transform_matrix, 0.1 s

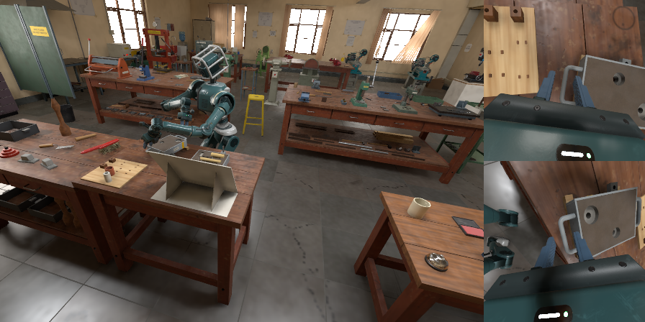R 334 122 112, 28 38 -88, 81 41 43, 36. L 630 261 114, 25 -51 -83, -90 -44 0, 36. Base. Camera 858 1615 788, -50 -69 -52, -83 56 6
right matrix: -0.523 0.805 0.280 0.334 0.831 0.407 0.380 0.122 0.192 0.431 -0.882 0.112; gripper: 0.036
left matrix: 0.360 -0.900 0.248 0.630 -0.743 -0.437 -0.507 0.261 0.564 -0.002 -0.826 0.114; gripper: 0.036
base: 0.000 0.000 0.000

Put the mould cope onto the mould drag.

right matrix: -0.526 0.804 0.278 0.337 0.829 0.410 0.382 0.121 0.193 0.431 -0.881 0.105
left matrix: 0.363 -0.897 0.250 0.628 -0.741 -0.441 -0.506 0.261 0.564 -0.002 -0.826 0.107
